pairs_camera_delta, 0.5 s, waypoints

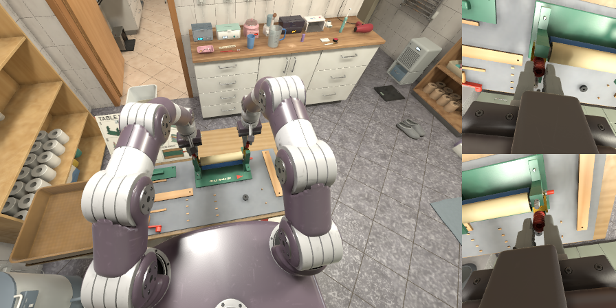R 75 -55 886, 0 56 83, 98 -14 10, 18. L -170 -9 877, 0 55 83, 98 -14 10, 18. Base. Camera 1812, 0 -56 -83

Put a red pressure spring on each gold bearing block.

R: position x=+0 y=+18 z=+26 grip=-18 | L: position x=+0 y=+8 z=+11 rotation rx=+0.1 ry=+0.0 rz=+0.0 grip=-17 | base forward=+0 left=+0 turn_left=+0.0
